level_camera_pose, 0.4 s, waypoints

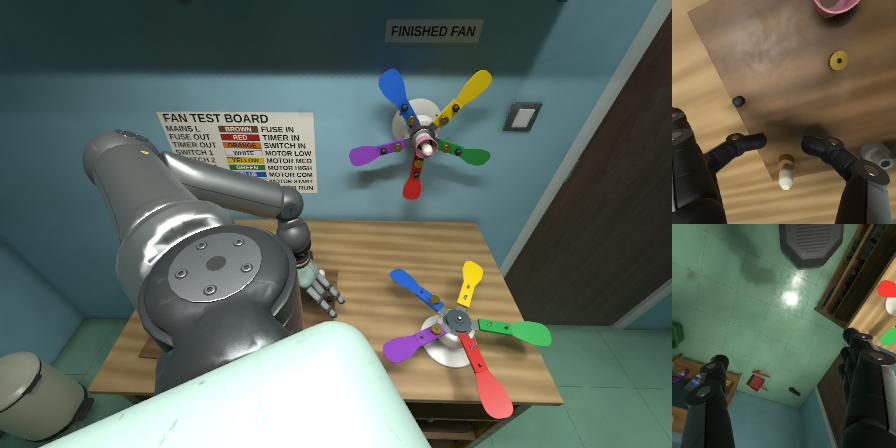R 540 330 -120, 0 100 0, -44 0 90, 126, tips 0 -75 145, 23 74 147, 0 74 147, -23 74 147. L -88 700 470, 4 100 -2, -89 4 46, 35, tips 0 27 129, 23 -103 129, 0 -26 130, -23 -102 129. Base. Head 64 42. Camera 784, 0 67 74, 100 0 0
R635583220500600500456500590126t500500500i500500500m500500500r500500500 L478675368504600498411504546035t500500500i500500500m500500500r500500500 B500500500 E500500

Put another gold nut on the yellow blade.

L460682360503600501405504468035t500501500r500499499
